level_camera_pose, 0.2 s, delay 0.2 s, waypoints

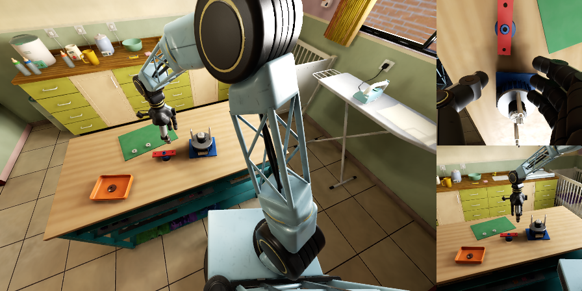R -254 587 529, 1 100 0, -12 0 99, 64, tips 0 -45 176, 30 42 178, 0 43 178, -30 42 178. Camera 784, 0 79 61, 100 0 0
R436647382501600500488500599064t500500500i500500500m500500500r500500500

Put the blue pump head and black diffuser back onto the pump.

R428656379500600500488500599065t500499500
